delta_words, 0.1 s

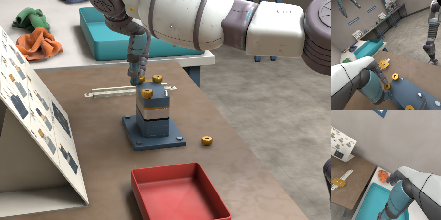R 57 140 1794, 0 100 0, -99 0 -13, 119, tips 21 -14 152, 30 130 154, 6 130 155. L -61 450 1228, 0 100 -1, -18 -1 -98, 8, tips 20 -37 153, 24 -76 154, 9 -54 86. Camera 585, 0 40 92, 100 -1 0

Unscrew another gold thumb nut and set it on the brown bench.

R right 0 tipaway 0 L right 1 up 1 near 2 ccw 23 close 8t504484496i502514496m500500496
